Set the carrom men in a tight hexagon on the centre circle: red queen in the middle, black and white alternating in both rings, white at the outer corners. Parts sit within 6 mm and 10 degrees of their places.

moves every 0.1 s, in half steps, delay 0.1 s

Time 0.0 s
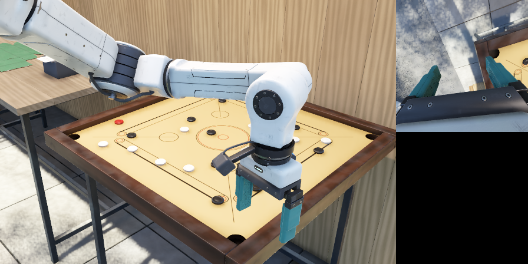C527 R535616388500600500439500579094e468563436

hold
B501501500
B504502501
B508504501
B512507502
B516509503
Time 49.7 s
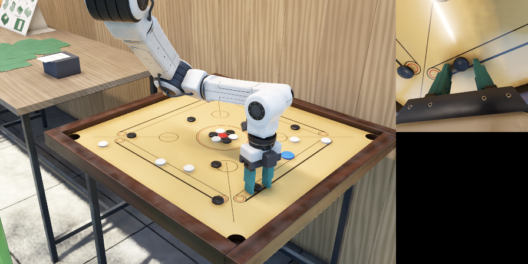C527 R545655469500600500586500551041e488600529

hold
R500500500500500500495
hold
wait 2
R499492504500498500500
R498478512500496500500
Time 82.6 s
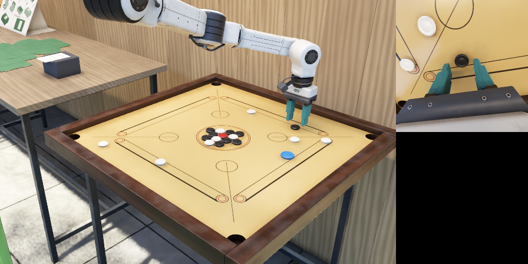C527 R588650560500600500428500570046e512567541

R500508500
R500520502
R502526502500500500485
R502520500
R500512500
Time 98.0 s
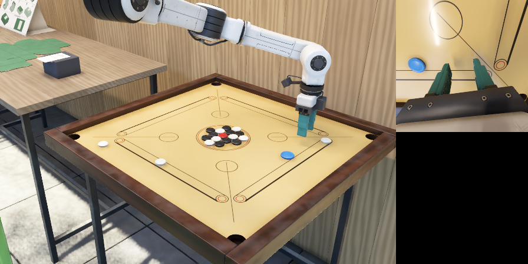C527 R592647534499600500558501582046e514563541

R576514496500520498500
R549516497502516498500
R524512502
R508504501500504498500
hold
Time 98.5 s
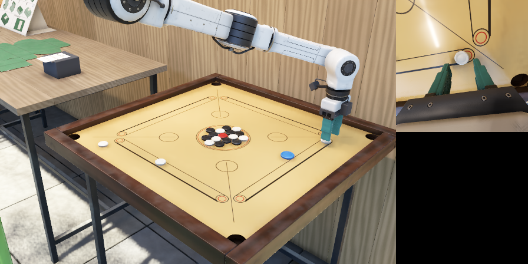C527 R609650533500600500569500572046e532565524

hold
hold
R500514500
R500526498500500500485
R500526498
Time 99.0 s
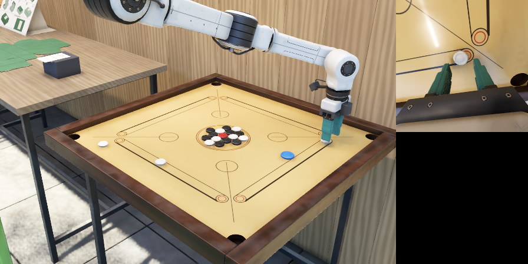C527 R609651533500600500570500571046e532565524

R500514500
R500508500
hold
hold
R500498500500500500496
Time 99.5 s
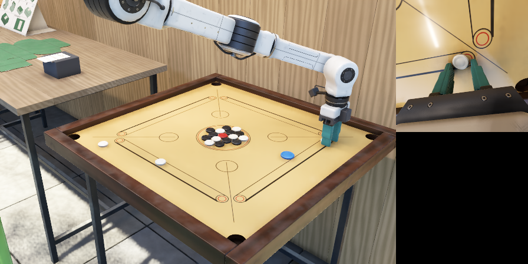C527 R609655533500600500570500571032e533567521

hold
R498496500500500500496
R488484498500506500500
R476472496500510500500
R452468495500514500500e444480572
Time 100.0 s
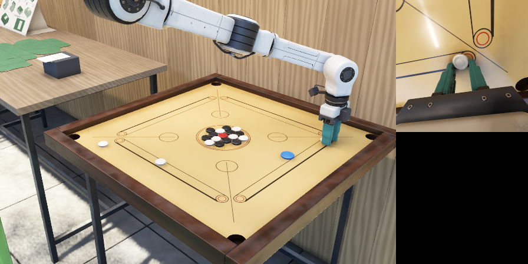C527 R608654533500600500571500570030e531567523

R429472491500514502500
R409476488500516502500
R397482484500518502500
R389486485500518502500e401490566
R385492484498518502500e404490556
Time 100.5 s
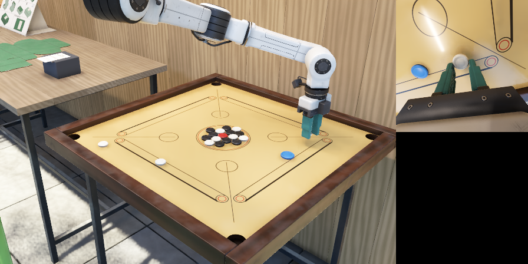C527 R590647530500600501580499560030e512563543

R385494484498518502500e406490548
R387498484500520502500e409492539
R387500484500520502500e408492532
R387504484500520500500e409492526
R385510484500518500500e410492520
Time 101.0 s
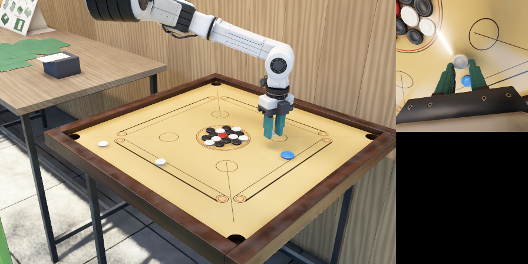C527 R560646526500600500589500545030e487561555

R387514484500518502500
R401518487500518502500
R429522491500518502500
R458520494498512500500
R482510497500506500500
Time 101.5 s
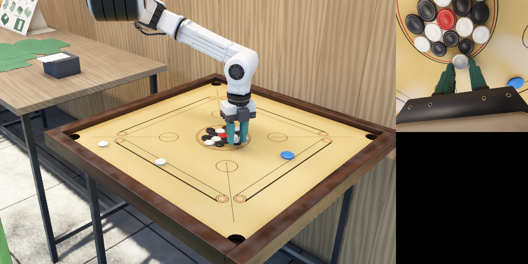C527 R534650523500600500595500530030e466560558

hold
hold
hold
hold
R502512502
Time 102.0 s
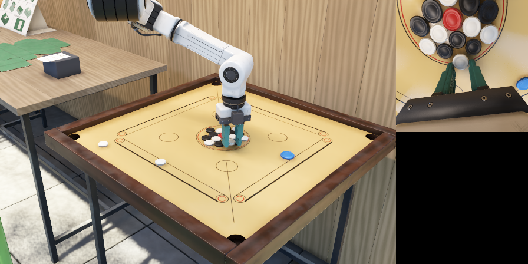C527 R531651522500600500596500527030e464560558

R499522504500500500511
R499520504
R499508506500500500516
R499502504
hold
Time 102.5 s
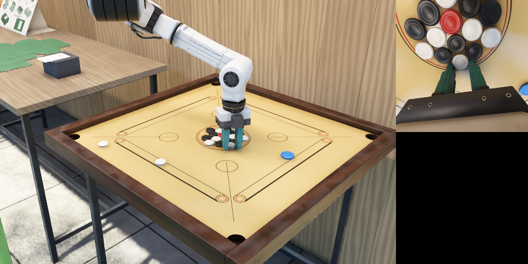C527 R531655523500600500596500527033e464562558

hold
R500498500
R500484498
R497472493500498500500
R478468488500492500500
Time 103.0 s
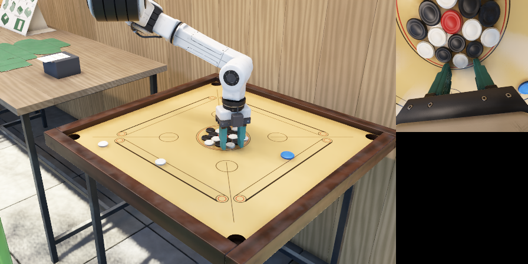C527 R531653523500600500596500527046e464561558

R452472480500484500500
R423478474500478500500
R404484467500476500500e418490495
R394490463500474500500
R395494461498474500500
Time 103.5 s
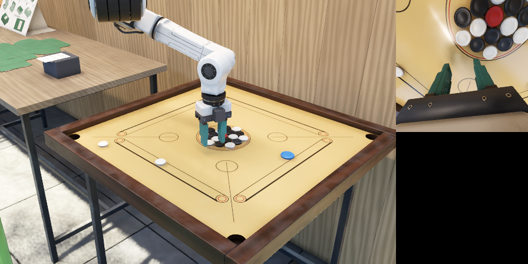C527 R514647517500600501590499543046e451558558

R395496461498474502500
R394500463500474502500
R394504463500474502500
R398508464500476500500
R421514472500478500500
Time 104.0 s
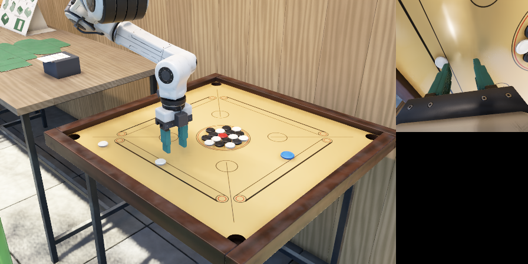C527 R489647508500600500579500562046e424557550

R448516480500480502500
R475512490
hold
R500500500500500500500
hold
hold
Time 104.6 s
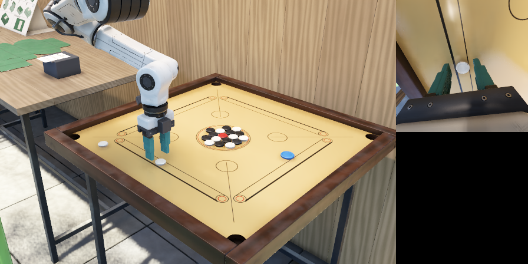C527 R476650503500600500570500572046e412557543

R498514502
R498526502500500500485
R500526500
R500516500
R500508500
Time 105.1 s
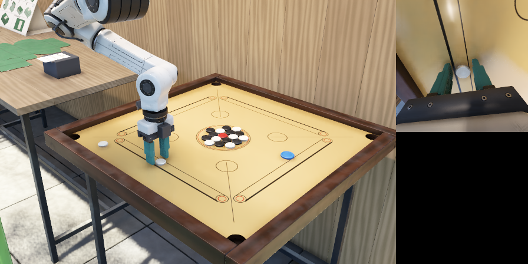C527 R476654504500600500570500572038e412559542

hold
hold
R500500500500500500495
hold
R500496500500498500500
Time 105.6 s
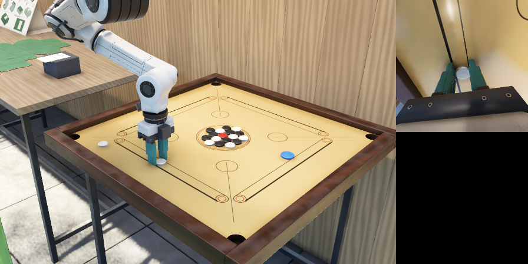C527 R476655504500600500570500572030e412560542

R505484507500492500500
R513470518500484500500
R531462545500478500500e501484506
R547464572500476500500e512482514
R559474588500474500500
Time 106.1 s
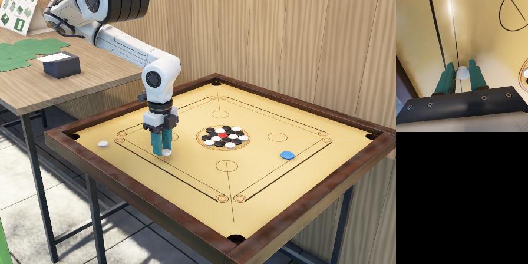C527 R481649510500600500560500580030e412558542

R563484593500474500500
R563494593500474500500
R563502593500474498500
R563510593502474498500
R559516588502474500500
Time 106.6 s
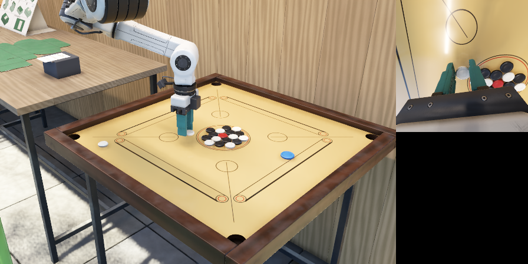C527 R497647535500600499540501592030e420557548

R546522566500478500500
R528524543500482498500
R511518520502488498500
R503506507
hold
